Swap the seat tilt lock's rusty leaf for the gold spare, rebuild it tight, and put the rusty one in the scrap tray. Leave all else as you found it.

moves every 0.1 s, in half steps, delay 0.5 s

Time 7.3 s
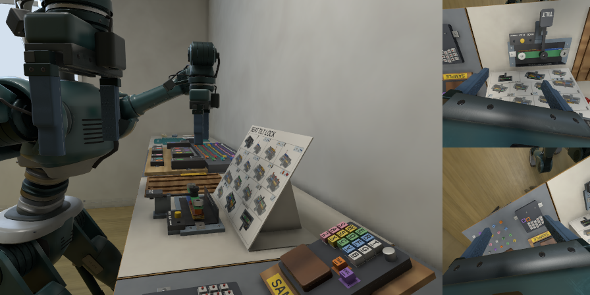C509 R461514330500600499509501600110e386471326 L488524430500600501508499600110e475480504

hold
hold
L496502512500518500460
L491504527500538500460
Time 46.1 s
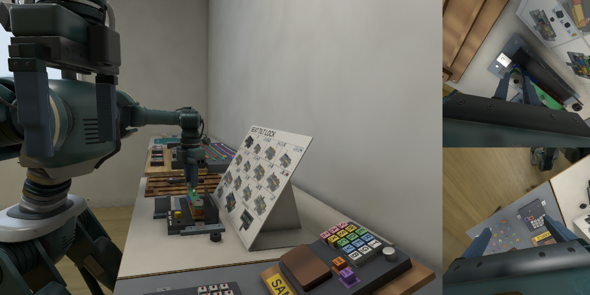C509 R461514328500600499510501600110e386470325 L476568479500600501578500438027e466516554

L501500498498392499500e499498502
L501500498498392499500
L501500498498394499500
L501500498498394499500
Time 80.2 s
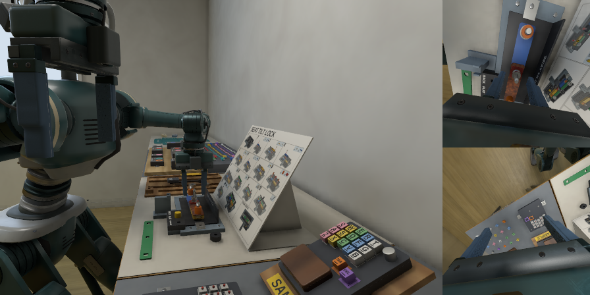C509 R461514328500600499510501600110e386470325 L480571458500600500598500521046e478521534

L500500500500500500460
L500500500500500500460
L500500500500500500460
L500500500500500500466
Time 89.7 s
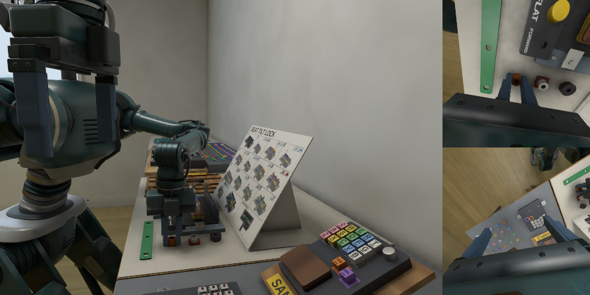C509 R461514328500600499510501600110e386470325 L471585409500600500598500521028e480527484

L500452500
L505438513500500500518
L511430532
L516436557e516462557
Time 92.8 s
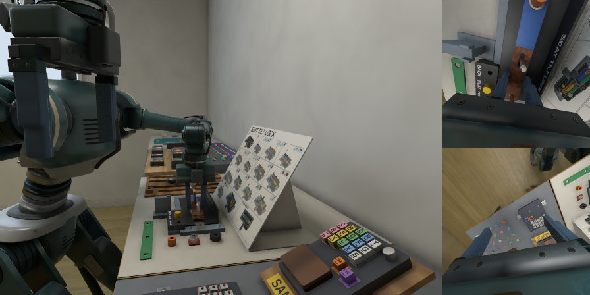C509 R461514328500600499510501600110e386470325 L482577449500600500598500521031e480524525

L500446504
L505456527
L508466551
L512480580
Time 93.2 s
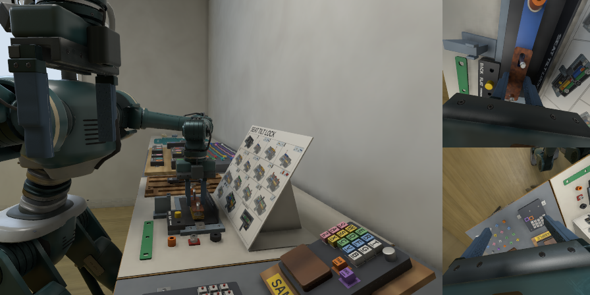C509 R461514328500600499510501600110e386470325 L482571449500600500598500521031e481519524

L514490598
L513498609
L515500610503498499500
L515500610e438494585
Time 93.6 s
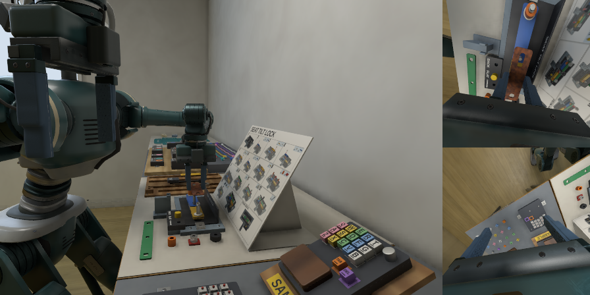C509 R461514328500600499510501600110e386470325 L483560452500600500598500521031e480515529

L515500610e432490583
L513500609e427492576
L513502609e425496566
L515498610
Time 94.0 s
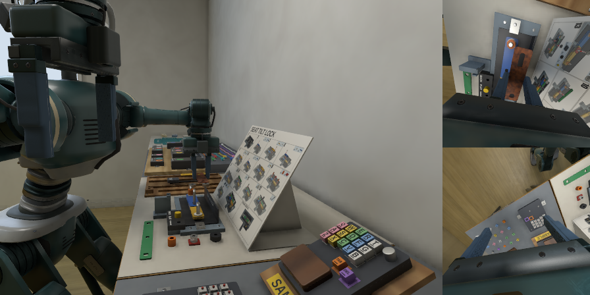C509 R461514328500600499510501600110e386470325 L485558472500600499598500521031e470515549

L517502611503500499500
L526502606
L538502599502500501500
L560500586
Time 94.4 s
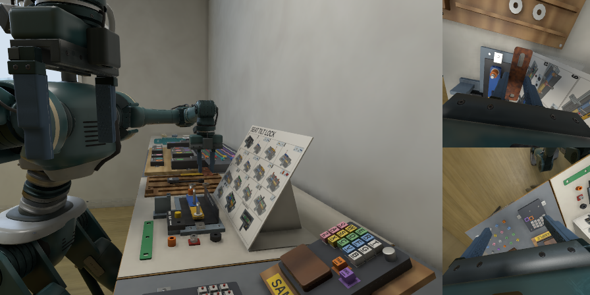C509 R461514328500600499510501600110e386471325 L488558495500600499598500522031e455513565

L579500570
L593502550
L601502534503500499500
L606502525e569496456
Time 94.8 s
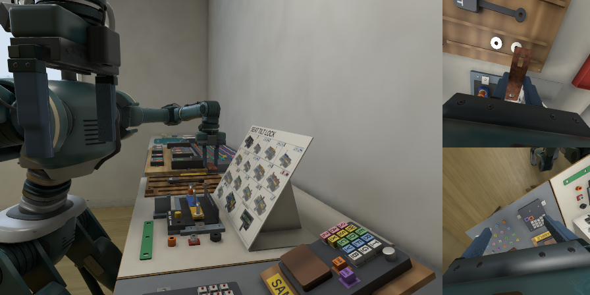C509 R461514328500600499510501600110e386471325 L493559518500600500598500522031e441513574

L608502520
L611502519501498498500
L607506519
L598512517
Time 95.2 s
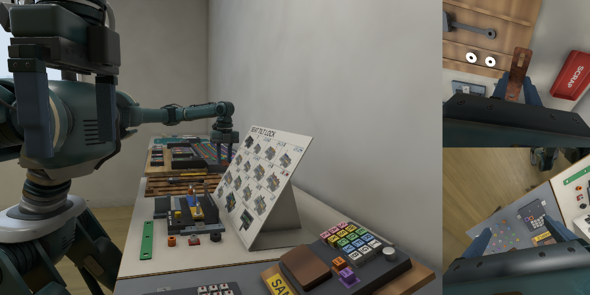C509 R461514328500600499510501600110e386471325 L510559531500600499598501522031e448514570

L589518515
L573530511502500501500
L551544505
L529548501
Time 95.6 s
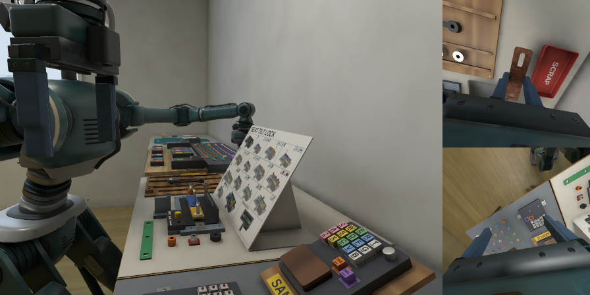C509 R461514328500600499510501600110e386470325 L532559536499600500597501523031e463513558

L513538500
L505522498
L501510498
hold
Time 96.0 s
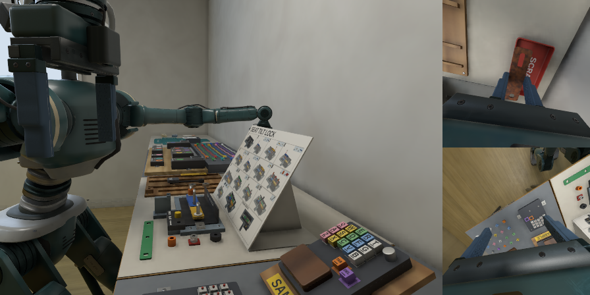C509 R461514328500600499510501600110e386470325 L549564540499600500597501523031e475514541

hold
hold
L504508496500502496500
L511518492500502491500
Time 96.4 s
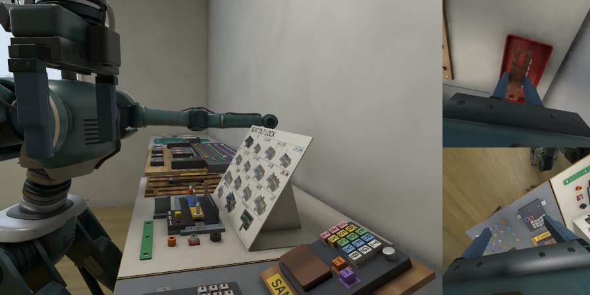C509 R461514328500600499510501600110e386470325 L552571540500600500597500523031e477517537

L511534492502502492500
L507546495501502494500
L503548495
L500540500
L500526500
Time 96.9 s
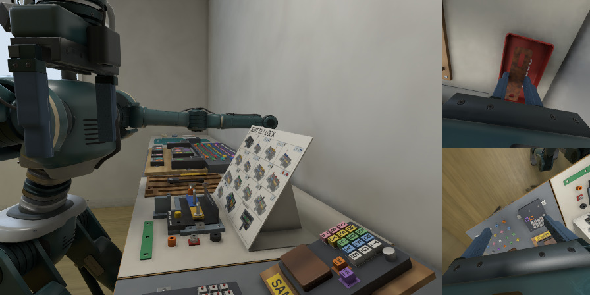C509 R461514328500600499510501600110e386470325 L553572539502600500597498522031e476518539

L500516500
hold
L500516500
hold
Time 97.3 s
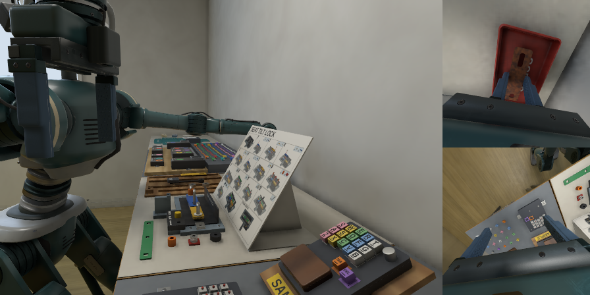C509 R461514328500600499510501600110e386470325 L554581538505600501598495521031e475522538

hold
L500506500
L500498500503500499510
L500496500501500498506
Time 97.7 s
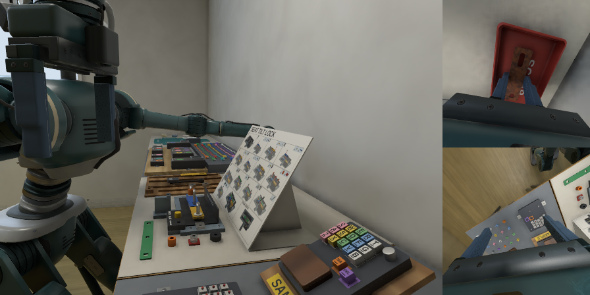C509 R460514328501600499510501600110e386470325 L554582539505600500597495522031e476522537

L500496500500500500500
L500498500
L501498498
L501490498
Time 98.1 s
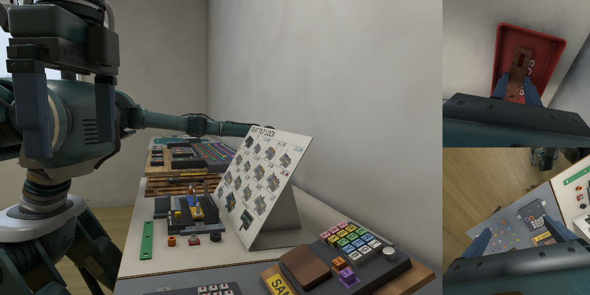C509 R461514328500600499510501600110e386470325 L554582538505600501597495522031e476522538

L500478500
L499464502e494476513
L494458504500504500506
L472458511500518500500
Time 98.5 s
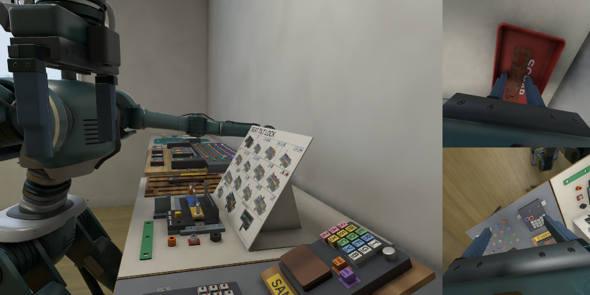C509 R461514328500600499510501600110e386470325 L554582538505600501598495522037e476522538

L446466518502532501500
L421476530502544501500
L408486533501550503500
L400492535501552503500
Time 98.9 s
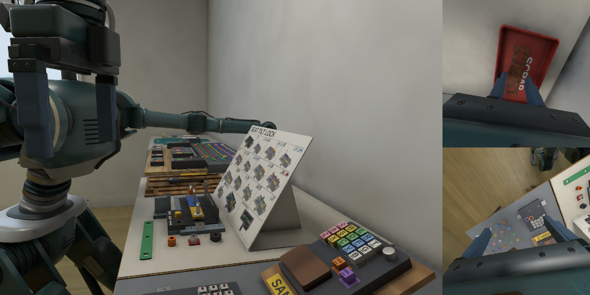C509 R461514328500600499510501600110e386470325 L553575539505600501598495521041e475518541

L400494535501552503500
L398496535502552505500
L398496535502554505500
L400496535500554504500
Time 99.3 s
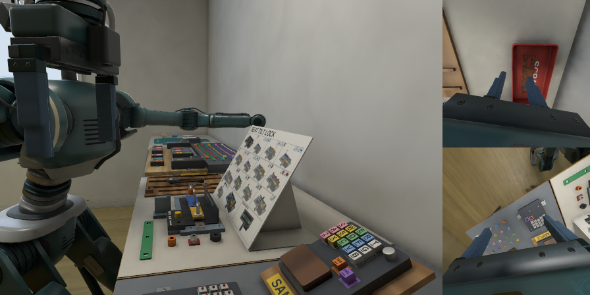C509 R461514328500600499510501600110e386470325 L539570544505600501600495492043e461517559

L399496537501552503500
L400496535501552503500
L398496535500552504500
L400496535500552504500
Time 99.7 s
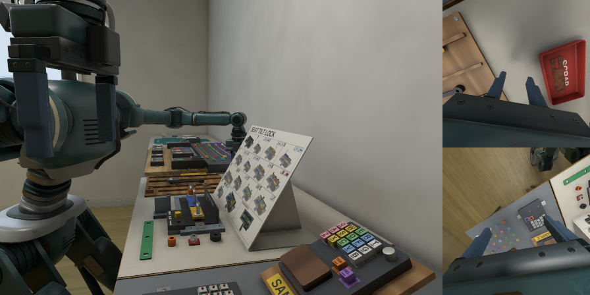C509 R461514328500600499510501600110e386470325 L518569551504600501590497456043e443516573

L400498535500552504500
L404500533500552504500e403480508
L411506532501550503500e409486500
L432518525501540503500
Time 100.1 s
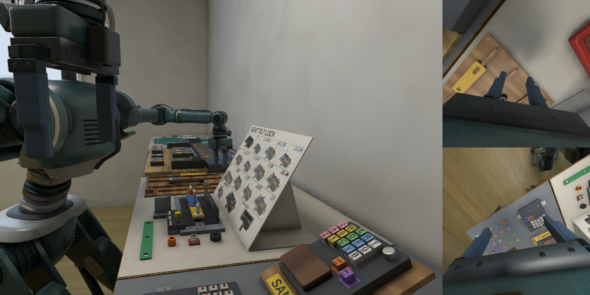C509 R461514328500600499510501600110e386470325 L496569559503600500566498425043e422512580

L454530517501528503500
L479530507499514502500
L492524503
L500514500
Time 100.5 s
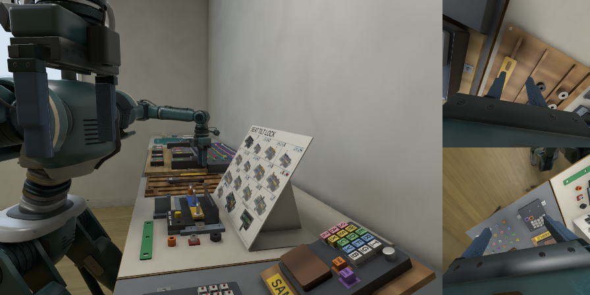C509 R461514328500600499510501600110e386470325 L476569566501600500535499406043e402508582

L500506500500500500500
hold
L500500500
hold
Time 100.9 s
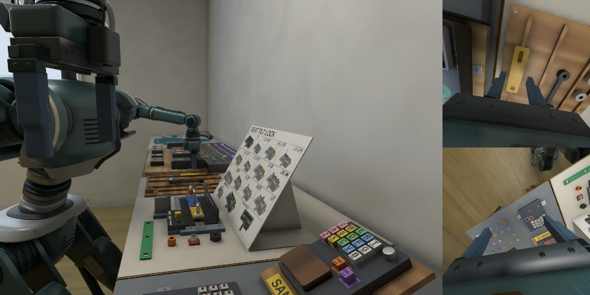C509 R461514328500600499510501600110e386470325 L470575568501600500522499403043e396506581

L503508499
L503514499502498501500
L502520501
L500522500
L500520500
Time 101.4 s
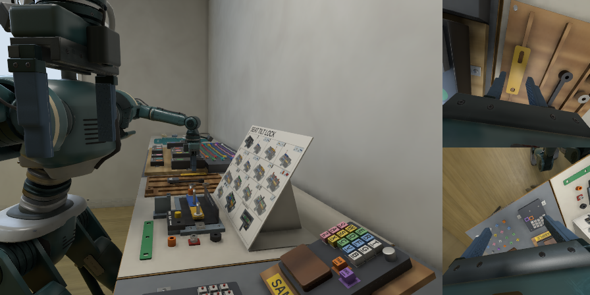C509 R461514328500600499510501600110e386470325 L470576568501600500522499402043e397506581

L500514500
L500508500
hold
L500500500
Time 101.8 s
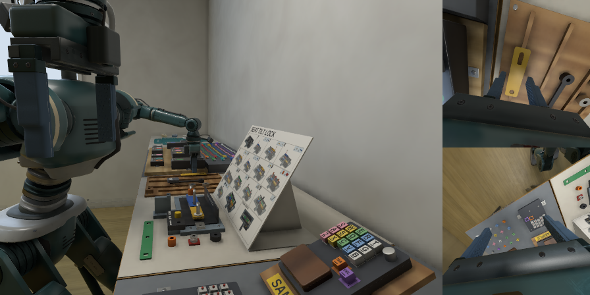C509 R461514328500600499510501600110e386470325 L470579568500600500523500403043e398506582

L500500500500500500460
L500500500500500500460
L500500500500500500460
L500500500500500500467
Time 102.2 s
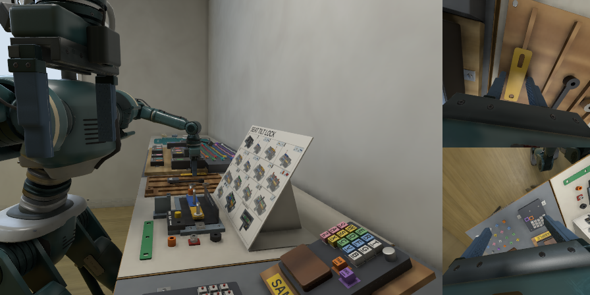C509 R461514328500600499510501600110e386470325 L470582568500600500523500403043e399506582

hold
hold
hold
hold
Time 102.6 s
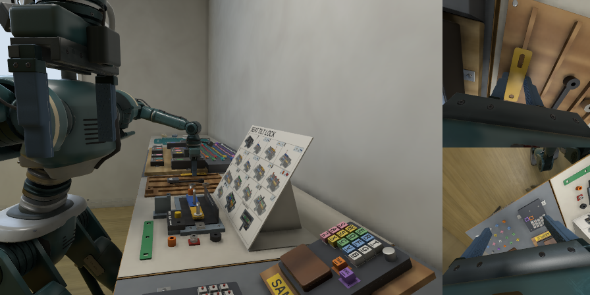C509 R461514328500600499510501600110e386470325 L470582568500600500523500403031e399506582

L500488500
L500472500500498500500
L500446496500488500500
L502424487500478500500
L506412470500470500500
L507414450500464500500
L509434422500462500500
L510460402500462500500
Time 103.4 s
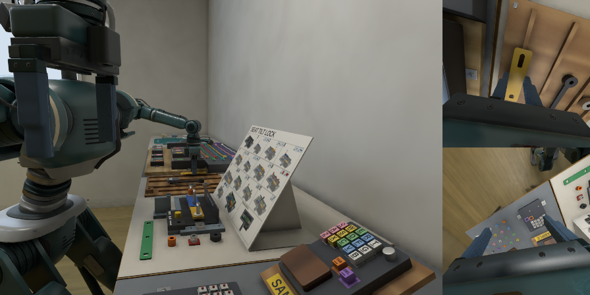C509 R461514328500600499510501600110e386470325 L470578568500600500524500403031e397506581

L514482391498462499500
L514494386498462499500
L512500385498462499500
L513502384498460499500
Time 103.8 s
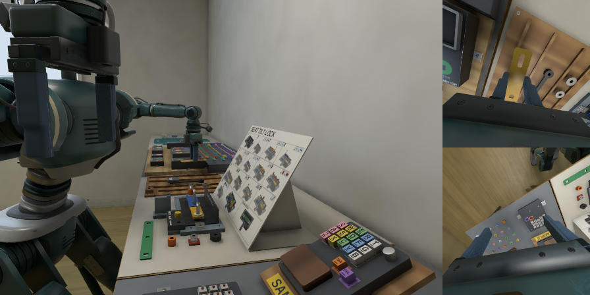C509 R461514328500600499510501600110e386470325 L471560560500600501546500411031e400506582

L512500385498460499500
L512500385498462499500e612514468
L512498385498462499500e616508455
L514498386498460499500
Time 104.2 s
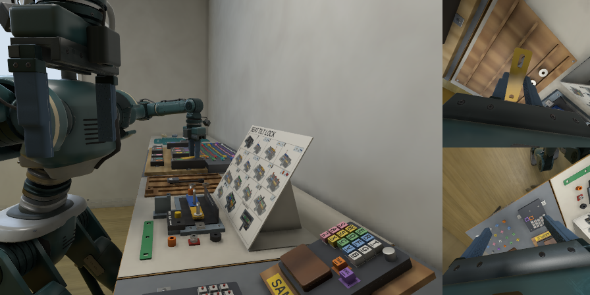C509 R461514328500600499510501600110e386470325 L474556537500600501568501427031e416509582

L512498385498460499500
L512498385498460499500
L512500385498462499500
L512500385497462501500
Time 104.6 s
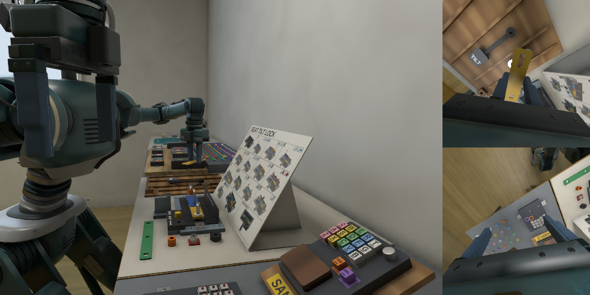C509 R461514328500600499510501600110e386470325 L476556513500600501585501448031e439512575

L512498385497462501500
L512498385498460499500e567494399
L511502387498462499500e556494400
L510508394498462499500e544498401
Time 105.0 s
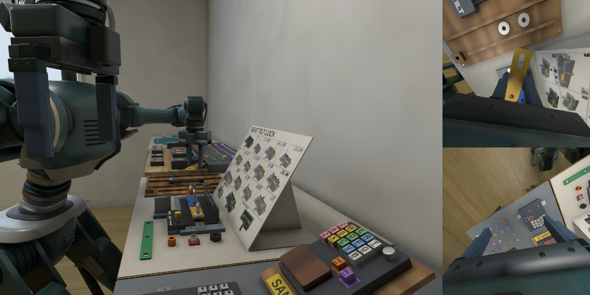C509 R461514328500600499510501600110e386471325 L478556490500600502596501474031e462514558

L508520415498470499500
L505530440498478499500
L502532470498488499500
L500528491
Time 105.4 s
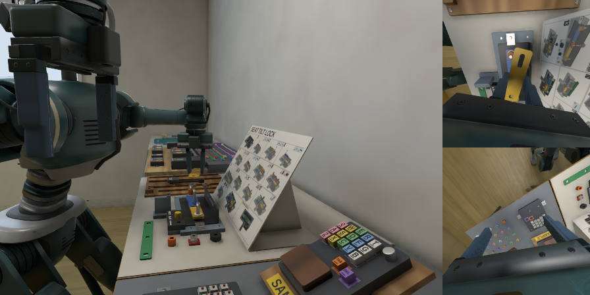C509 R461514328500600499510501600110e386470325 L481555465500600501600500501031e477514537

L500516500
hold
hold
L499504502499500502500
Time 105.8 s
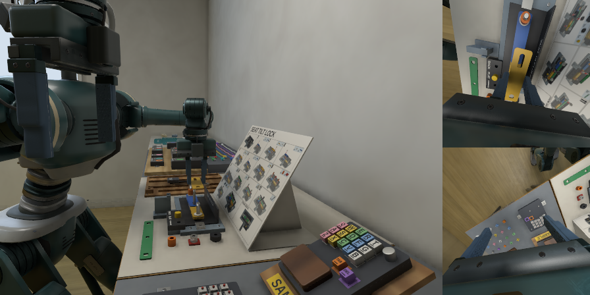C509 R461514328500600499510501600110e386470325 L482560449500600501598500521031e481516524

L497508501
L497512501
L499512502
L500512500
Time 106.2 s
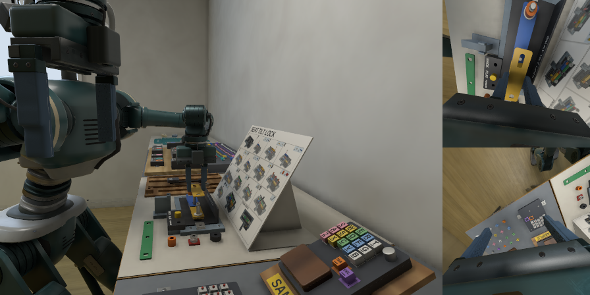C509 R461514328500600499510501600110e386470325 L482563449500600501598500522031e481517524

L500512500
L500512500
L500510500
L500506500
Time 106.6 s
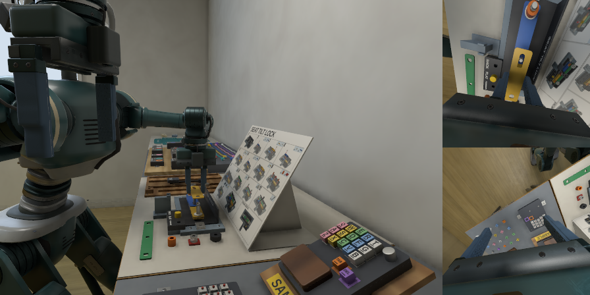C509 R461514328500600499510501600110e386470325 L482565449499600500598501522031e481519525

hold
hold
hold
L500504500
